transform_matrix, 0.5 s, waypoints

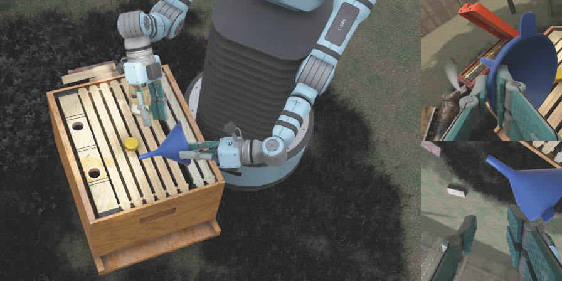R 558 -157 759, 43 46 -78, -89 33 -30, 36. L 558 -56 659, 24 -92 -32, -91 -10 -40, 9. Camera 1359 176 1909, -57 -12 -82, -37 92 12
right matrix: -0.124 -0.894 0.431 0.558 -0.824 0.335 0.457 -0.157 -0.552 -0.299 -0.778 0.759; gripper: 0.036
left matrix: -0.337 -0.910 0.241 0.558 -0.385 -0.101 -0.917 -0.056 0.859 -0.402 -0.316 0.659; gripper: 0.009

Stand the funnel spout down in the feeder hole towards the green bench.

right matrix: -0.546 -0.557 0.626 0.552 -0.553 0.801 0.231 -0.173 -0.630 -0.220 -0.745 0.765
left matrix: 0.293 -0.898 0.327 0.599 -0.398 -0.426 -0.813 -0.081 0.869 0.108 -0.482 0.683; gripper: 0.000
